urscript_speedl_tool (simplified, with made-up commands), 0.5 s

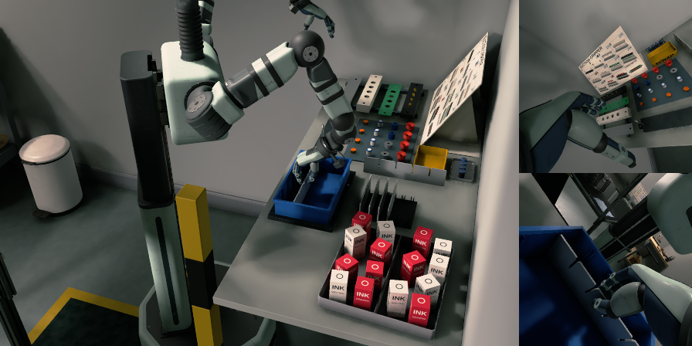R 103 1018 1373, -5 100 0, -98 -5 20, 9, tips 13 29 104, 18 51 105, 3 50 105, -11 51 102. L 163 732 1776, 0 100 0, -99 0 -17, 81, tips 13 10 103, 18 -89 104, 3 -89 105, -11 -90 102. Base. Camera 1076, -2 58 81, 100 3 0

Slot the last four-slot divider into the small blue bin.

right: speedl(in_tool([0.001, 0.001, -0.062, 0.00, 0.00, 0.00]), a=5)
right: rq_move(224)
right: set_thumb([0.000, -0.003, 0.000])
right: set_index([0.000, 0.000, 0.000])
right: set_middle([0.000, 0.000, 0.000])
right: set_ring([0.000, 0.000, 0.000])
left: speedl(in_tool([0.000, 0.000, 0.000, 0.00, 0.00, 0.00]), a=5)
left: rq_move(0)
left: set_thumb([0.000, 0.000, 0.000])
left: set_index([0.000, 0.000, 0.000])
left: set_middle([0.000, 0.000, 0.000])
left: set_ring([0.000, 0.000, 0.000])
set_base([0.000, 0.000, 0.000])
